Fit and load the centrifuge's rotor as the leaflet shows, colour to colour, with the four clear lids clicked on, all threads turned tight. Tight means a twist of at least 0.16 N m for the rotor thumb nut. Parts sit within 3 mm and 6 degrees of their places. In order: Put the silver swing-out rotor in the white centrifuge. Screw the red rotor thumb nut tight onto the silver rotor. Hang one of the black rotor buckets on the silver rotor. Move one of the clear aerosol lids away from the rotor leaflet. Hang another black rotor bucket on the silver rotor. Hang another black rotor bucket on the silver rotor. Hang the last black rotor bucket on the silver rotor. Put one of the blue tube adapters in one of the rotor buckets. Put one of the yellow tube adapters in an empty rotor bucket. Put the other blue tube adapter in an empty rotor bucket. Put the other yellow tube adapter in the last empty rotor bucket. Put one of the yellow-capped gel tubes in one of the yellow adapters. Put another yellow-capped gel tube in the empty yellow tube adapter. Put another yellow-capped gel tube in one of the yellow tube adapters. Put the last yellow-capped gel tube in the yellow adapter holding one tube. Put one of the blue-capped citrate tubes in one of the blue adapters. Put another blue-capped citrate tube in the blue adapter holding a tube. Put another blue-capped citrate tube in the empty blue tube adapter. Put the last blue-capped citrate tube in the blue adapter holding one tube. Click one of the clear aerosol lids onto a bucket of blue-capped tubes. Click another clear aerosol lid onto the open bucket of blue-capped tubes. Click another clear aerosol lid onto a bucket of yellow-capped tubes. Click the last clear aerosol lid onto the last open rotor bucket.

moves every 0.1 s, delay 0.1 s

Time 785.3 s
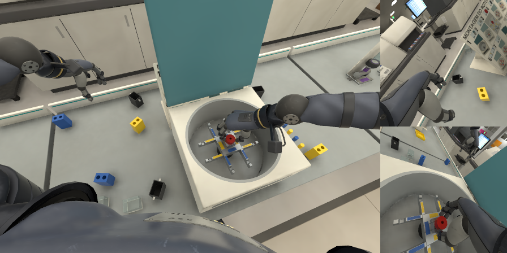C559 R536626315500600500407500538033t512523623i524570625m507571625r490543556l478542551e622541274 L419604353499600499476499403062t515493625i524415626m506416625r490460566l478461560e365549265

R517474500500512500500t503497501i499504501r500498507l500499504 L513523543501517500500m500499500r500500501
R523472501500516500500i500501500l500499503 L513525542501516500500r500500501
R526471502500517500500r500501503l501497504 L514527541501514500500m500499500
R528473501500518500500r500500502l501498503 L513531539501513500500e523512539
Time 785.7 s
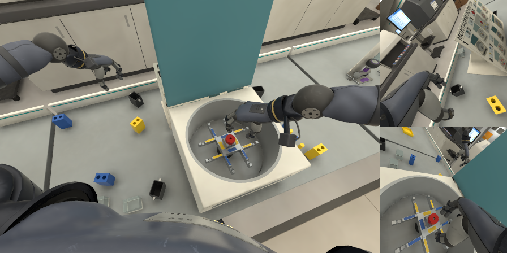C559 R544613315500600500416500555043t514518625i524576625m507576625r490541563l478540555e629535262 L426616374500600499450499413059t515490625i524417626m506416625r490460566l479461559e374557289

R530477500499518500500r500500502l501500504 L511533536501512500500e525514536
R533482498499518499500l500500502 L507535526501509500500
R536486496500518499500r500499501 L504538513500505500500
R539490494500518500500r500499501l500500501 L501532505
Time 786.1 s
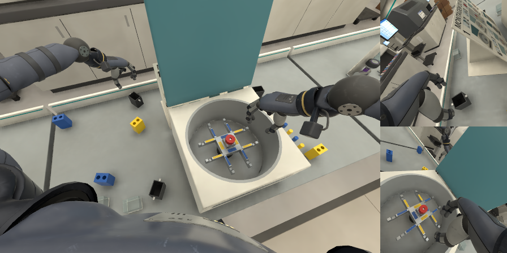C559 R556604315500600500432500573043t515518625i524576625m507576625r490541565l479539559e633534250 L430629387500600499438499422059t515490625i524416626m506416625r490460566l479461559e382562299

R541493492500518500500 L500524501501500500500
R542497491500518499500 L500514500
R544500491499518499500 L500506500
R544501490499518500500 L500501500
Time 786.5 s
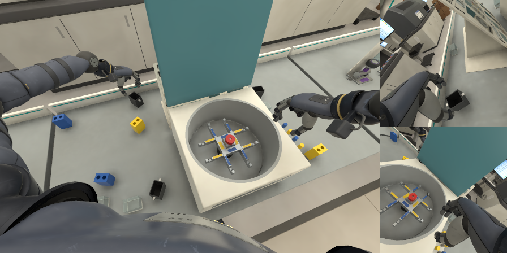C559 R573601312500600500455499589043t515518625i524576625m507576625r490540566l479539560e638541232 L430641389500600500437500423059t515490625i524416626m506416625r490460566l479461559e385567302

R542500488500518500500
R539499486500518499500
R538498485500518499500
R536498484500518500500
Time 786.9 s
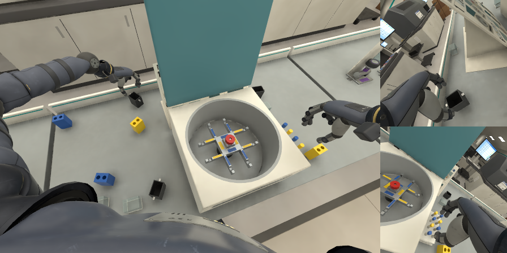C559 R592601307500600500481500598043t515518625i524576625m507576625r490540566l479539560e638550214 L430641389500600500437500423059t515490625i524416626m506416625r490460566l479461559e385567302

R533497483499518500500
R531496481499518499500
R530495481500518499500e490519475
R528496482500517500500
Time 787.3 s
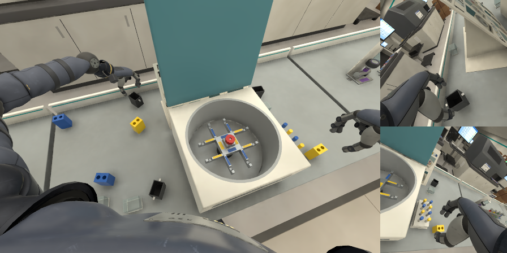C559 R607600299499600500509500600043t515518625i524576625m507576625r490540566l479539560e635557200 L430641389500600500437500423059t515490625i524416626m506416625r490460566l479461559e385567302

R524497483499515500500
R520498486499511499500
R514499491500508499500
R508500495500505500500
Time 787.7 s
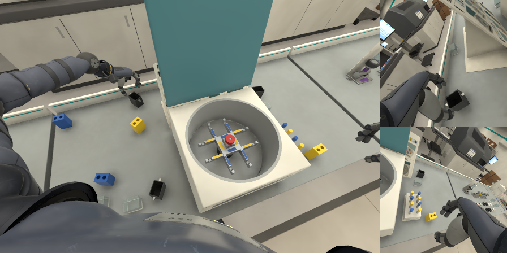C559 R618598292500600500531500595043t515518625i524576625m507576625r490540566l479539560e631563192 L430641389500600500437500423059t515490625i524416626m506416625r490460566l479461559e385567302

hold
hold
hold
L501512499
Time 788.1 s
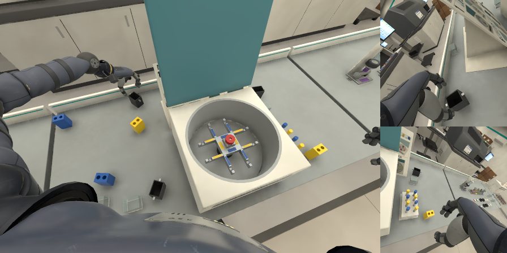C559 R620598291499600500535500594043t515518625i524576625m507576625r490540566l479539560e630564190 L430641389500600500437500423059t515490625i524416626m506416625r490460566l479461559e385567302

L502523498500499499500
L501526498
L500522499
L500517500
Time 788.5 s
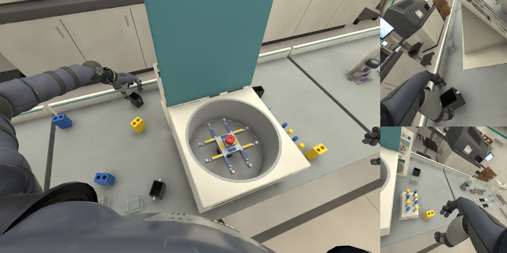C559 R620598291500600500535500594043t515518625i524576625m507576625r490540566l479539560e630564190 L431651388501600500437500422059t515490625i524416626m506416625r490460566l479461559e388572302

L501513500
L500508500
hold
L500501500
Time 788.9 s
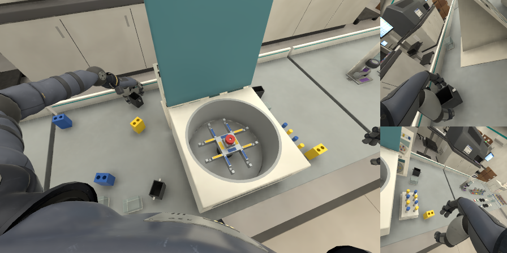C559 R620599291500600500535500594043t515518625i524576625m507576625r490540566l479539560e630564190 L431655388501600500437500422059t515490625i524416626m506416625r490460566l479461559e389574303

hold
hold
hold
L500500500500499501500t500492499i500507499m500508500
Lt500489499i500511499m500512500
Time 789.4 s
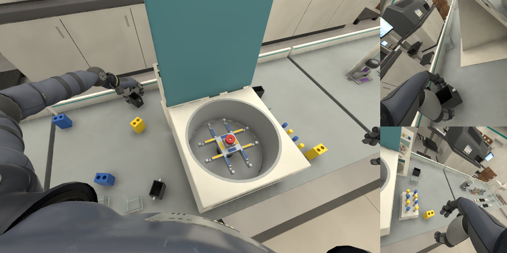C559 R620598291500600500535500594043t515518625i524576625m507576625r490540566l479539560e630564190 L431655388501600500437500422059t515490625i524416626m506416625r490460566l479461559e389574303

L499500500t500488500i500512500m500512500
Lt500490500i500511500m500511500e499496501
Lt500495500i500504500m499500500
Lt501492498m500503498r500500499l500500499
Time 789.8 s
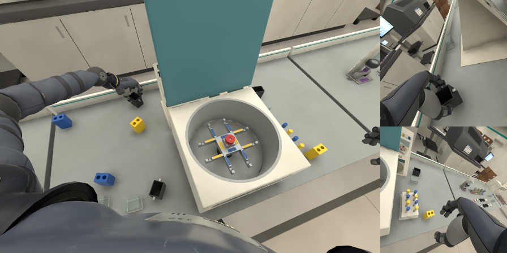C559 R620598291499600500535500594043t515518625i524576625m507576625r490540566l479539560e630564190 L431655388500600500438500421037t515480625i524428626m506428626r490460566l479461559e389573303

Lt502481495i499507498m500508496r500500497l500500497
Lt503473492i498513496m500514495
Lr500500497l500500497
Lt502473492i498515496m499515495r500500497
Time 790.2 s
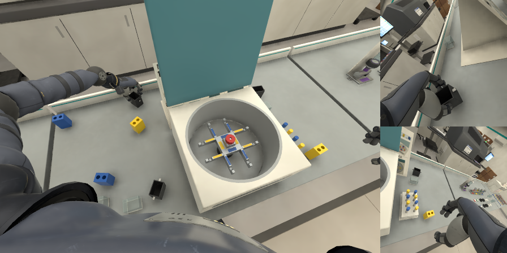C559 R620598291500600500535500594043t515518625i524576625m507576625r490540566l479539560e630564190 L431655388500600500438500421035t515478624i523429625m507429625r490460563l479460556e389573303

L501498500m499515496r500500497l501499498
L500491500r500500497l501499498
L500481498
L503473489500502500500i499514497r500499497l500500498
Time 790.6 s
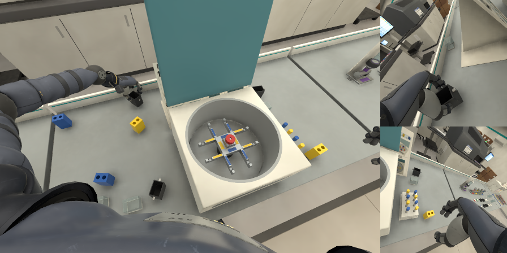C559 R620598291500600500535500594043t515518625i524576625m507576625r490540566l479539560e630564190 L431652388500600500438500421034t515478624i523429625m506429625r490460560l479460554e388572303

L507467479500505500500
L509464469500507500500l500500498
L511462464500508500500
L513463461500509500500r499499499l500499499
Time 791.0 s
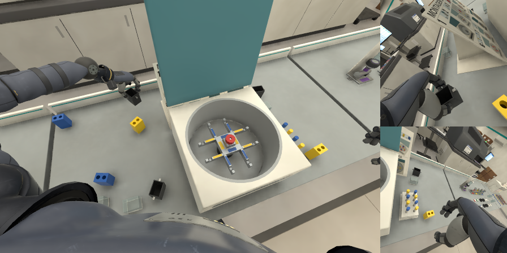C559 R620598291499600500535500594043t515518625i524576625m507576625r490540566l479539560e630564190 L434638377499600500432500426034t515479624i524429625m506429625r490459557l479459552e381565297

L514464460500510500500
L516466460499510499500
L519467460499510499500r500499499
L522470459499510500500
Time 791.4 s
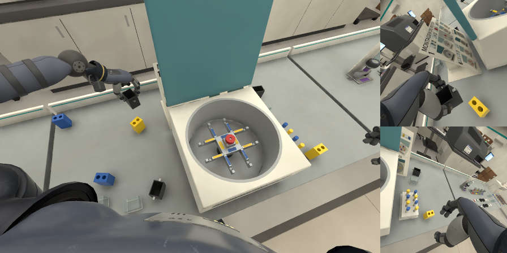C559 R620598291500600500535500594043t515518625i524576625m507576625r490540566l479539560e630564190 L440623360500600500423500437034t515479624i524429625m506429625r490458557l478459551e373558287

L524472459500511500500
L526475459499511500500
L529477459499511500500
L533480461499511500500
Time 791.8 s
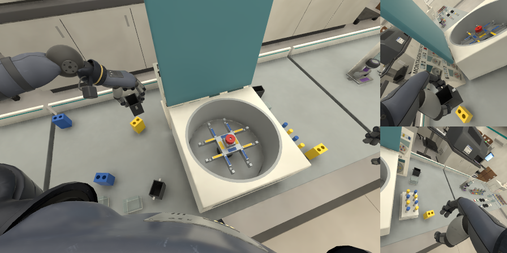C559 R620598291500600500535500594043t515518625i524576625m507576625r490540566l479539560e630564190 L451611342499600501414500450034t515479624i524429625m506429625r490458556l478459551e370554280

L537482464499510499500
L542485469499508499500e509500521
L546487474500507500500e516501532
L550489480500505500500e525505542
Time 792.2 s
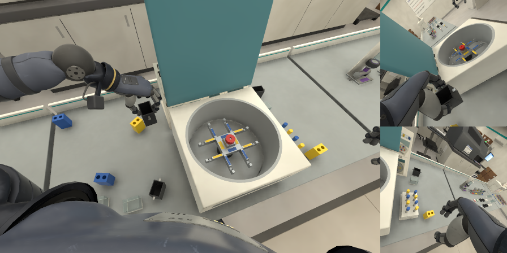C559 R620598291500600500535500594043t515518625i524576625m507576625r490540566l479539560e630564191 L468604327500600500407500462034t515479624i524429625m506429625r490458556l478459551e372554285

L552491486499504500500e533506548
L553493490e539505549
L554494493500502499500e545503547
L555495495
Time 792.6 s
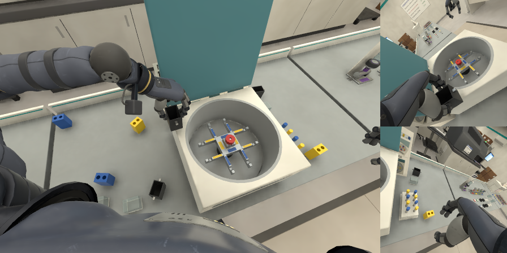C559 R620598291500600500535500594043t515518625i524576625m507576625r490540566l479539560e630564190 L491600321499600500406499467034t515479624i524429625m506429625r490458556l478459551e386556304

L554496498
L554496500500499500500
L555497501
L555499502500499499500
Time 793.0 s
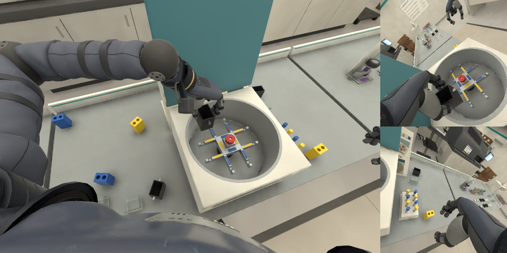C559 R620598291500600500535500594043t515518625i524576625m507576625r490540566l479539560e630564190 L515598320499600500406499467034t515479624i524429625m506429625r490458556l478459551e409557322

L554500502e557499516
L554502502501499499500e555499512
L553505502e556502507
L551512502500499500500e551508503
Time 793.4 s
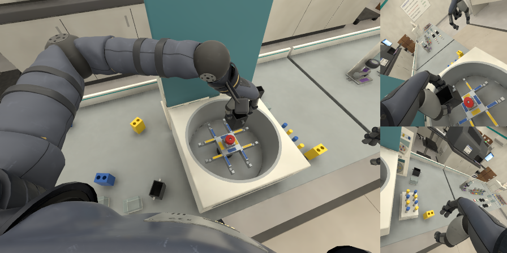C559 R620599291500600500535500594043t515518625i524576625m507576625r490540566l479539560e630563190 L539600321500600500406500466034t515479624i524429625m506429625r490458556l478459551e434558330

L547519502t501472492r500499499e546511499
L530531501e528516497
L513538501
L502535501
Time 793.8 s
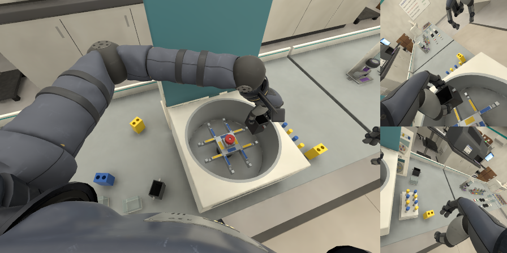C559 R620598291499600500535500594043t515518625i524576625m507576625r490540566l479539560e629564190 L555610322499600500406499465034t514479624i524429625m506429625r490457556l478459551e453562330

L498525501
L499514501
L500506500
L500501500
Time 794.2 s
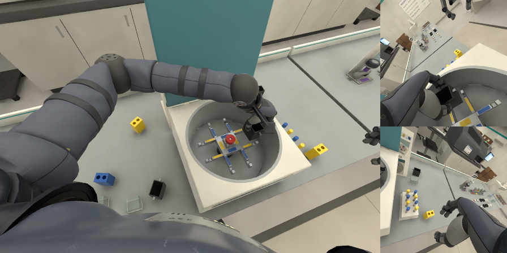C559 R620598291500600500535500594043t515518625i524576625m507576625r490540566l479539560e630564190 L556619322500600500406500465034t514479624i524429625m506429625r490457556l478459551e454569329

hold
hold
L499500500500499500500
hold
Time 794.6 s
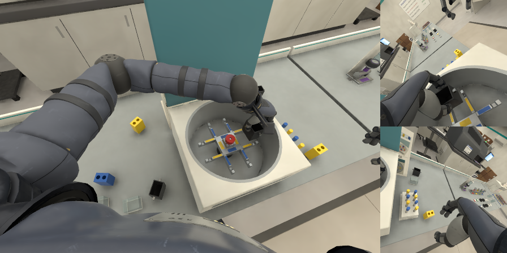C559 R620598291500600500535500594043t515518625i524576625m507576625r490540566l479539560e630564190 L556619322500600500406500465034t514479624i524429625m506429625r490457556l478459551e454569329

hold
hold
L500500499501500500500
L500502499
L500503499501500500500
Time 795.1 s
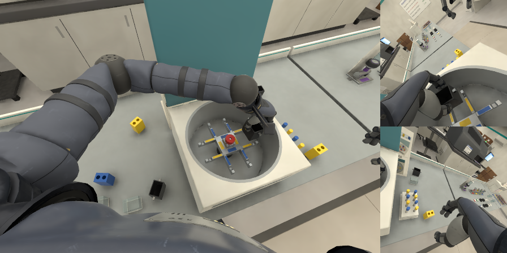C559 R620598291499600500535500594043t515518625i524576625m507576625r490540566l479539560e630564190 L556620322500600501407500464034t514479624i524429625m506429625r490457556l478459551e454569329

L501503499
L500503499
L500504499
L500505500
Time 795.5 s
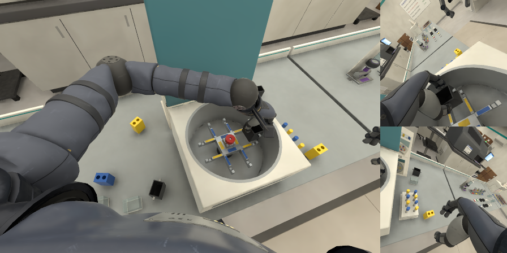C559 R620598291499600500535500594043t515518625i524576625m507576625r490540566l479539560e630564190 L556621322500600501407500464034t514479624i524429625m506429625r490457556l478459551e454570328

L500505500
L500505500
L500505500
L499505500
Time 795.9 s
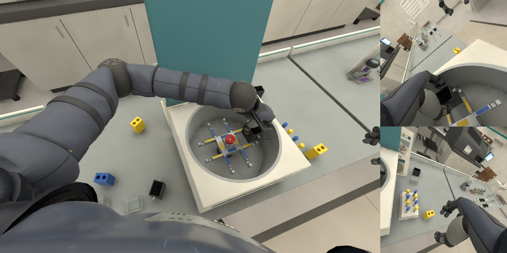C559 R620598291499600500535500594043t515518625i524576625m507576625r490540566l479539560e630564190 L556624322500600501407500464034t514479624i524429625m506429625r490457556l478459551e454572328

L499505500
L499505500
L500505499
L500505500
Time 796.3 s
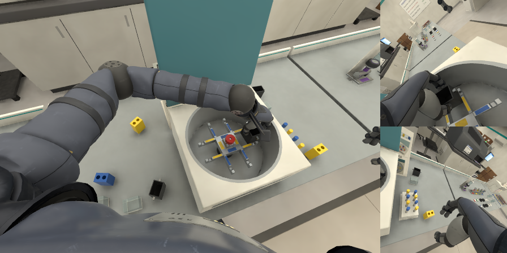C559 R620598291500600500535500594043t515518625i524576625m507576625r490540566l479539560e630564190 L556626322500600501407500464034t514479624i524429625m506429625r490457556l478459551e454573327

L500505500
L500504500
L500504500
L500505500
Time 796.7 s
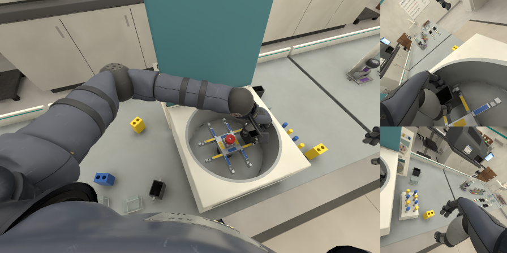C559 R620598291499600500535500594043t515518625i524576625m507576625r490540566l479539560e630564190 L556628322500600501407500464034t514479624i524429625m506429625r490457556l478459551e454575327

L500505499
L500505500
L500505500e501499500
L499505500
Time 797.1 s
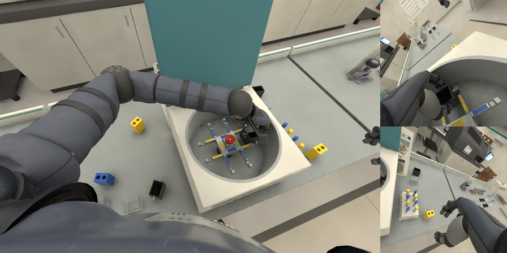C559 R620598291499600500535500594043t515518625i524576625m507576625r490540566l479539560e630564190 L556631322500600501407500464034t514479624i524429625m506429625r490457556l478459551e454576327

L499504500t503472492
L500505500
L500505500
L500505499
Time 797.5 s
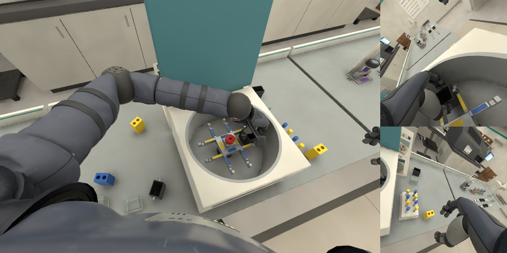C559 R620598291500600500535500594043t515518625i524576625m507576625r490540566l479539560e630564190 L556633322500600501407500464034t515479624i524429625m506429625r490457556l478459551e454576326

L500505500
L500505500
L499505500
L499505500
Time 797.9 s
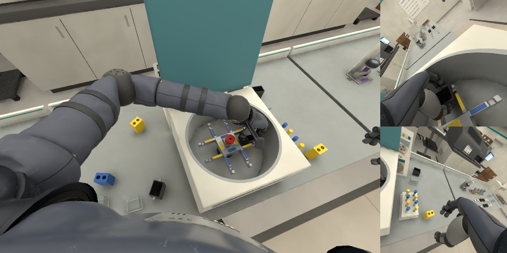C559 R620598291499600500535500594043t515518625i524576625m507576625r490540566l479539560e630564190 L556636322500600501407500464034t515479624i524429625m506429625r490457556l478459551e454578326

L500504500
L500502500
hold
hold
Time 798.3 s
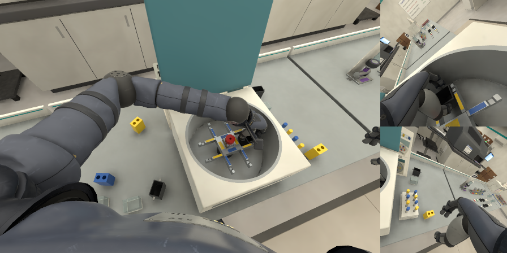C559 R620598291500600500535500594043t515518625i524576625m507576625r490540566l479539560e630564190 L556637322500600501407500465034t515479624i524429625m506429625r490457556l478459551e454579326

L499500499t501486497i499507499m500507498
L498498499t499500500i500501500m500501500
L497497499t500502500i500499500m500499500
L497495499t500503500i500498500m500498500
L497487499t500504500i500497500m500497500
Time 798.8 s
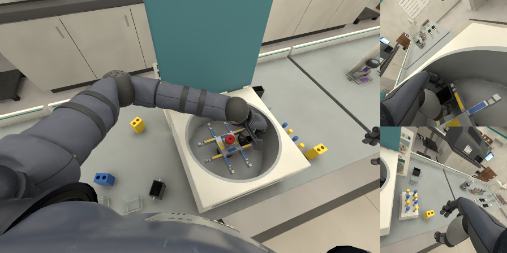C559 R620598291499600500535500594043t515518625i524576625m507576625r490540566l479539560e630564190 L556636321500600501406500465039t514480624i524427626m506426626r490457556l478459551e454579326

L498477500t500507500i500494499m500494499r500501502l500501502
L498466500t501505500i500494499m500495499r500503503l500501504
L494459500501500500500t501502500i500496500r500502506l500501503e496474508
L481459499501501500500i500499500m500499500r500501504l501501505
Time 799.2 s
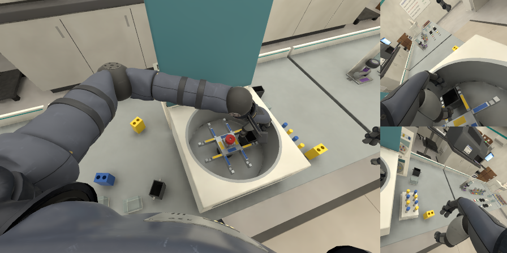C559 R620598291500600500535500594043t515518625i524576625m507576625r490540566l479539560e630564190 L555625321500600502407501464051t515486624i524420625m506420625r490459558l478460554e453574327

L466464498502503499500i500501500m500501500
L454471497502503499500r500500502l501501504
L448478497502503499500r500500502l500500502
L447483497502504498500r500500502
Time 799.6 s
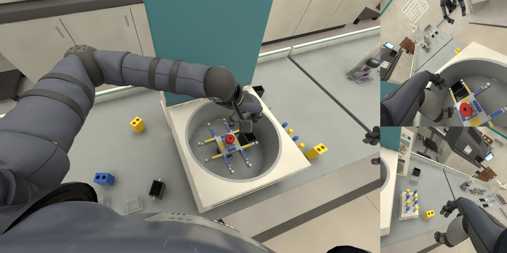C559 R620598291499600500535500594043t515518625i524576625m507576625r490540566l479539560e630564190 L539610321501600505405503468051t515486624i524420625m506421625r490460563l479461559e439564330

L447486498503504498500r500500502l500500501e442489486
L446487498503504499500r500500502e440486481
L445489499502504499500r500500502e439488474
L445490501502503498500e439491466
